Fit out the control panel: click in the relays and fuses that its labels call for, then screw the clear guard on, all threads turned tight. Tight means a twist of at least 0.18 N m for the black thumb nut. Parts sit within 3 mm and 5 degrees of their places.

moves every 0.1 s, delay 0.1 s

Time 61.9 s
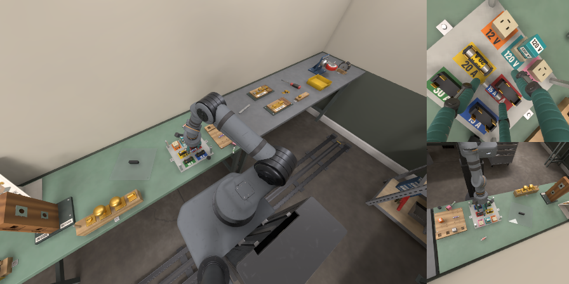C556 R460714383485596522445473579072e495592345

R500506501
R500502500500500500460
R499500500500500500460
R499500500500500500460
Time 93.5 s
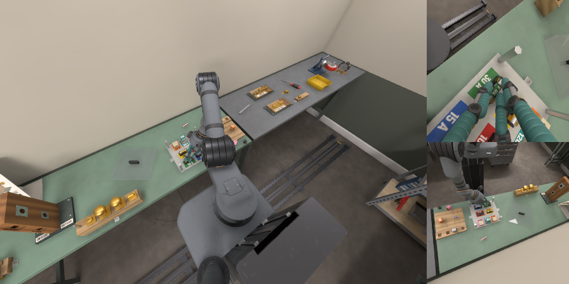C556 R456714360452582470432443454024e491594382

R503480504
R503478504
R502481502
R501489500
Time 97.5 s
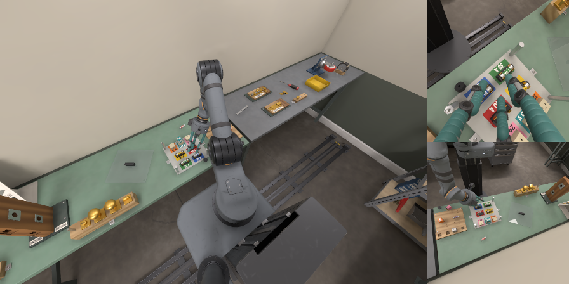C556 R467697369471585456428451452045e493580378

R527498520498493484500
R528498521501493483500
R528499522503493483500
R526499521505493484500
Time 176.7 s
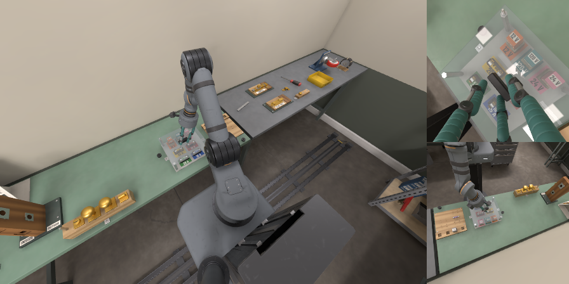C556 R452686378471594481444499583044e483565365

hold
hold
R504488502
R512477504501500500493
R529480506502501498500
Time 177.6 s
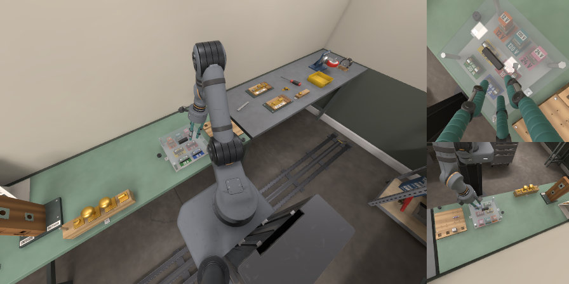C556 R469679381476596485446499584038e495558362

R552507509502501495500
R551508510503501495500
R551508510503502495500
R551508509503502495500
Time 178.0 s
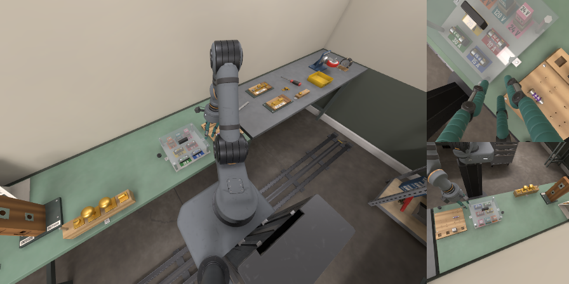C556 R492682385482598490448499585038e508559364

R551508509503502494500
R551509510503502494500
R551509511503502495500
R551509510503502495500
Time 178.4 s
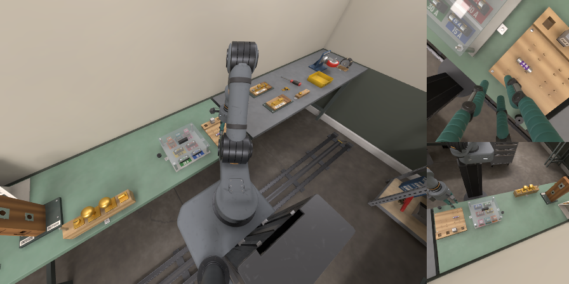C556 R515686389489599494451499587038e521561366

R551510509503502495500
R549513509503501495500
R547515508502501495500
R537517507502502495500
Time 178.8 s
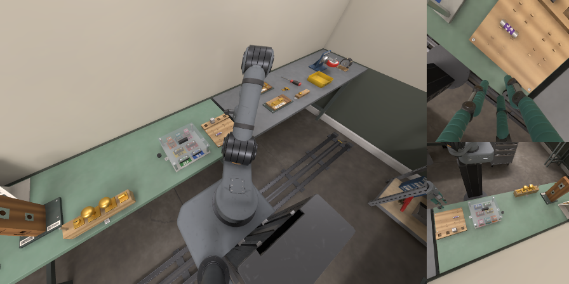C556 R538691394495600499453499588038e534565368

R524517505
R511511502501500498500
hold
hold
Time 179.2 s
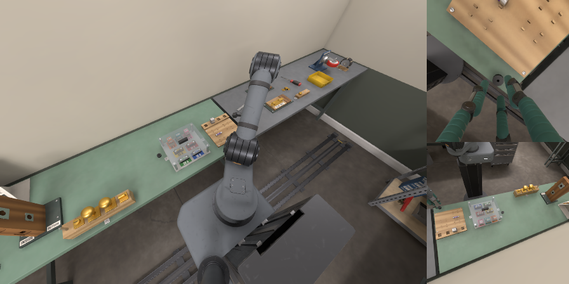C556 R549697395499600500454500589038e541571371

hold
R500510501
R500520501
R500522501
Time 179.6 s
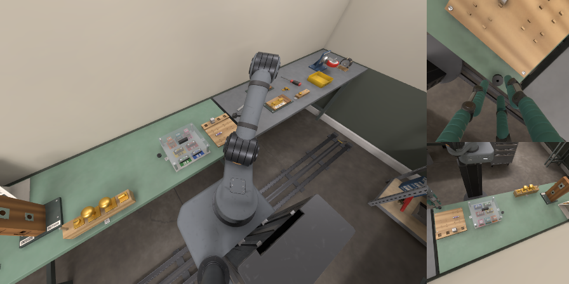C556 R550699396500600500454500589038e541572372

R500518500
R500514499
R500510500
R500506500
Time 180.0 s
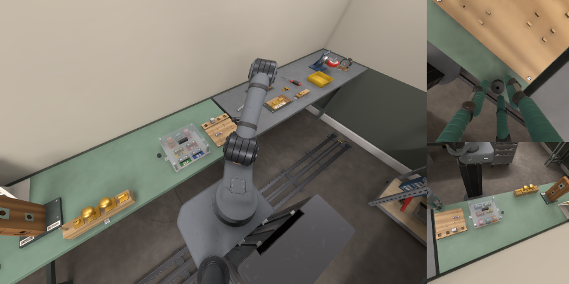C556 R549707396500600500454500589038e542578376

hold
hold
hold
R500500500500500499462
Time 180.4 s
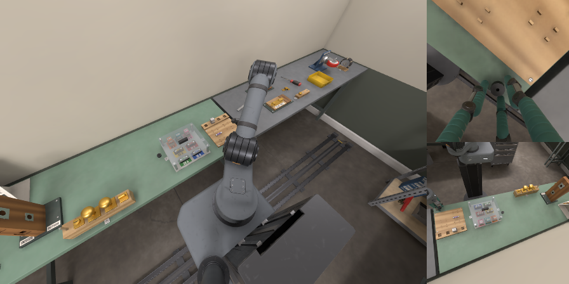C556 R549709396500600500454500589038e542580376

hold
hold
hold
hold
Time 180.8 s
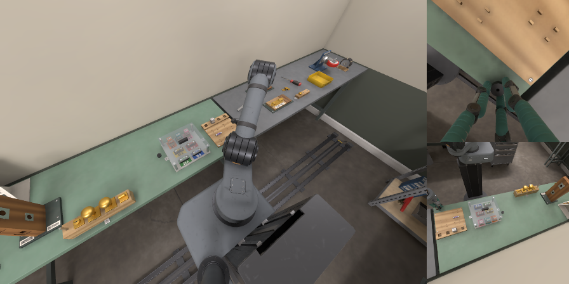C556 R549709396501600500454500589026e542580376

hold
hold
hold
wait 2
R500498500
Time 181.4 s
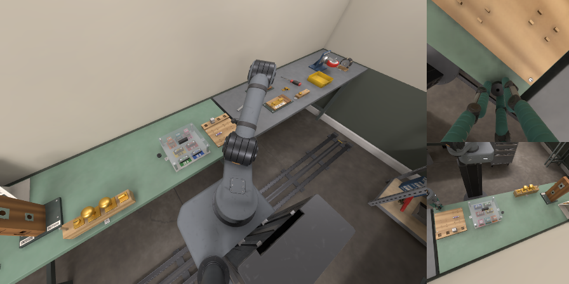C556 R549709396501600500454500589026e542580376

R500495500
R500492500
R500491500
R500494500
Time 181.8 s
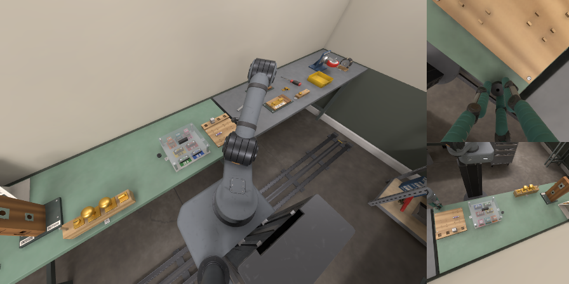C556 R549706396501600501454500589026e541578375

hold
hold
hold
R495490498500490501500
R489481496500479501500
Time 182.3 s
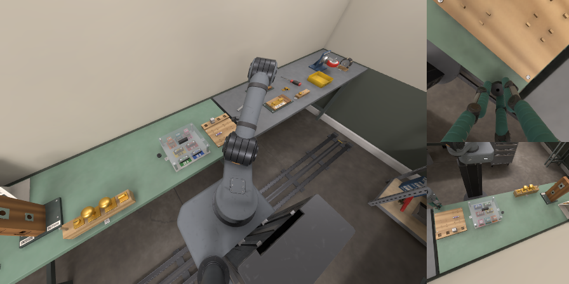C556 R549705396501600500454500589026e541577375

R483480493500467500500
R478483492499458500500
R476487492499454500500
R477490491499453501500
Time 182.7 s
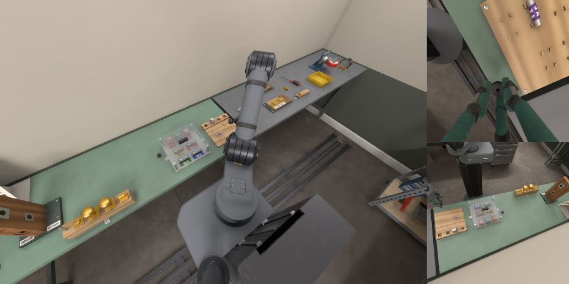C556 R542697393500600501419500558026e536569371

R478491491500453501500
R478491491500453501500
R477492491500454500500
R477492491500453500500
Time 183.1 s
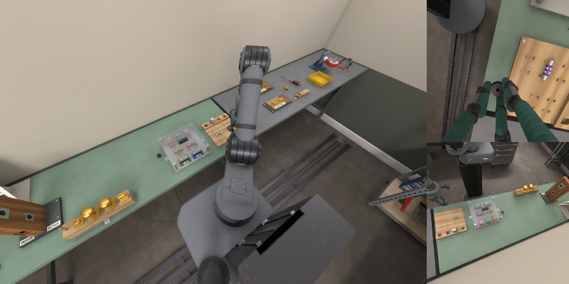C556 R532693389500600501401500490026e529564368

R476492491499453500500
R477492491499454500500
R477492492500454501500
R477492492500453501500
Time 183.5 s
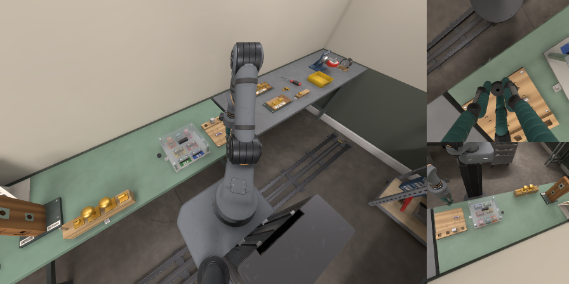C556 R522689385500600501432501427026e522560365

R478492491500453500500
R478492491500453500500
R477492492500454500500
R477492491499454500500
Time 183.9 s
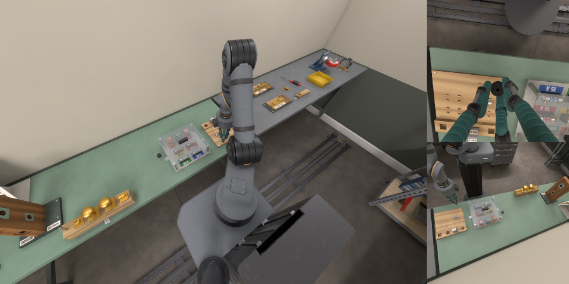C556 R512685382500600501497501400026e515557360

R477492491499453500500
R477492491500453501500e492496487
R477492491500454501500e492497487
R477493491500454501500e490497489
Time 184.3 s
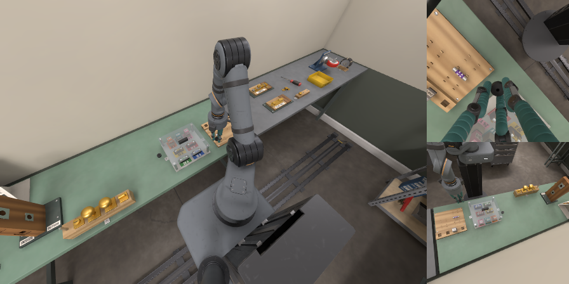C556 R502682378500600501563501422026e510554355

R477496492500453500500
R477500493500455500500
R482506494500463500500
R488511495500474500500
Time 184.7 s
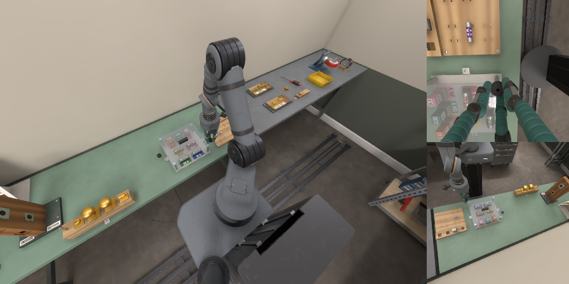C556 R491680374500600501598500482026e504554351

R494508497500486501500
hold
R500500500
hold
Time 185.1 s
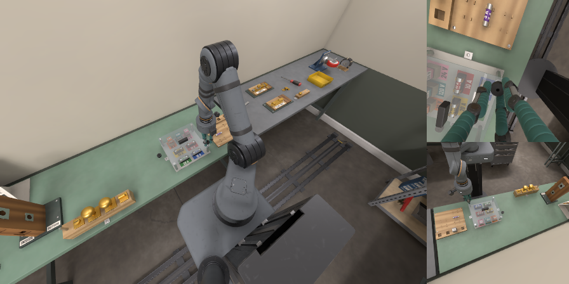C556 R488683373499600501600501507026e501555352

hold
hold
R501501500
R501503499499500499500
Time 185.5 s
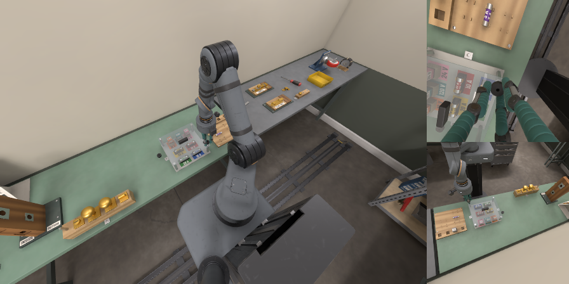C556 R488683373499600501600501507026e501556352

R500505499
R500506500500500499500
R500506500
R500505500
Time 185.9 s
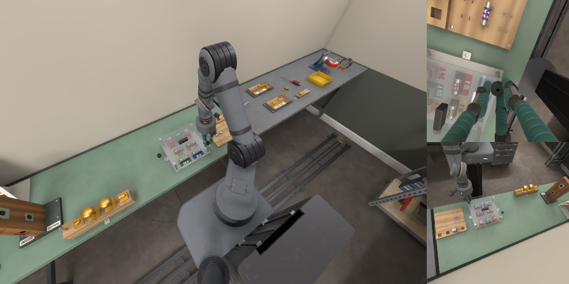C556 R488685373500600500600500507026e500557354

R500505500
R501505500
R501505500
hold
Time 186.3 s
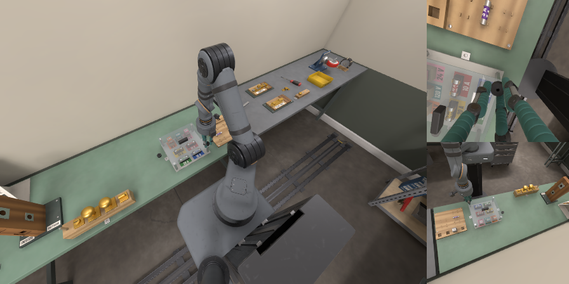C556 R488687373500600500600500507026e499558355

R500500500
hold
hold
hold
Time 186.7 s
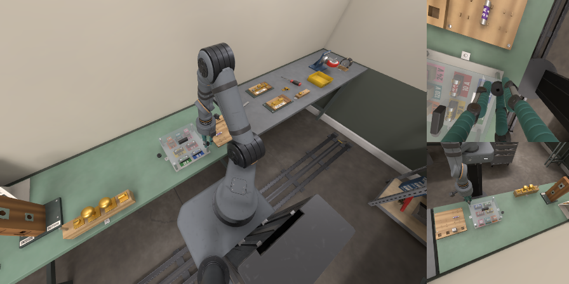C556 R488687372500600500600500507026e499558354

hold
hold
R501501501500524500500
R501502501501548500500
R501502501501556499500
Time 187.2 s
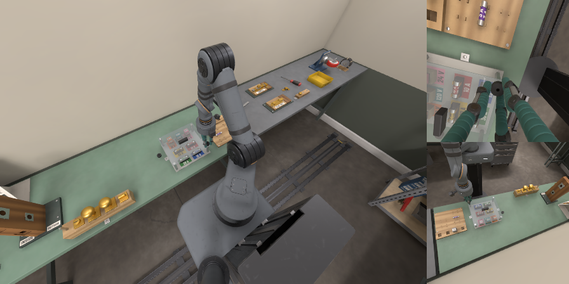C556 R488687373500600500600500492026e499558355

R500502501500557499500
R500502501500557500500
R501502501501557499500
R501502501500557499500
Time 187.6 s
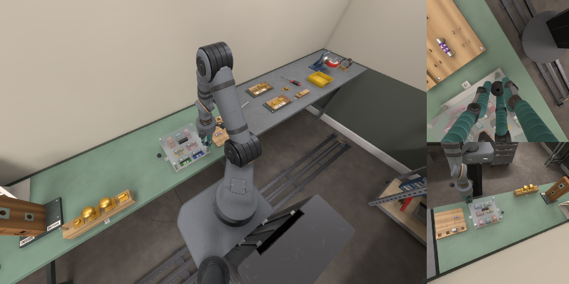C556 R488687373500600500560500420026e497558356

R501502501500557500500
R501502501500557500500
R500502501500557499500
R500502501500557499500
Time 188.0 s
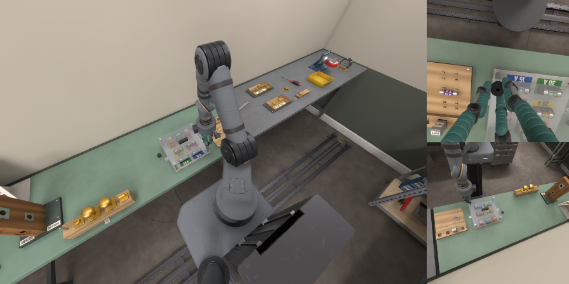C556 R488687373500600500478500402026e496557357

R500502501500557500500
R501502501501557499500
R501502501501557499500
R500502501500557500500
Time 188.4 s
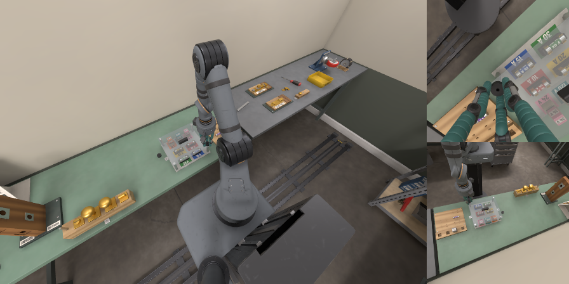C556 R488687373500600500412500452026e494557358

R500502501500557500500
R500502501501557499500
R500502501501556500500
R500502501500556500500
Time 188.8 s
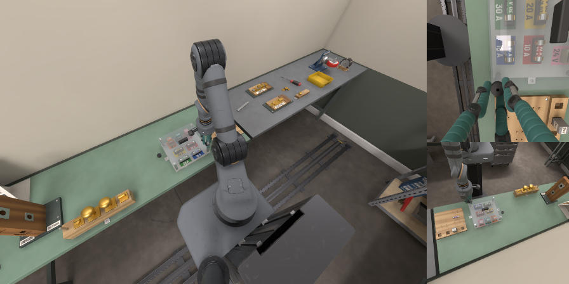C556 R488687373501600500407500536026e493556358

R500502501500557499500
R500502501501557499500
R500502501501557500500
R500502501500557500500
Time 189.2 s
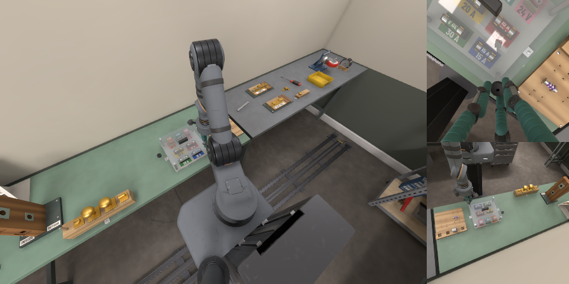C556 R488687373500600500466500594026e492556359

R500502501500557499500
R500502501501557499500
R500502501500553499500
R500502501500533499500
